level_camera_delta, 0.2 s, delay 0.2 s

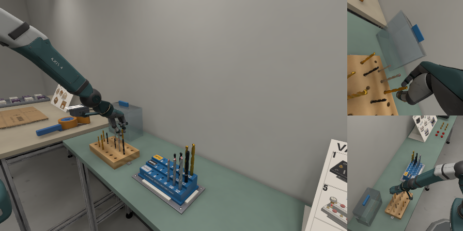R -243 349 745, 27 96 0, 27 -7 96, 6, tips 15 32 124, 15 62 126, 6 44 74. Base. Camera 460, 1 33 94, 100 -2 0

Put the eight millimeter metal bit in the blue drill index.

R500499501500500500494t500504500i501494500m500500500 B500500500
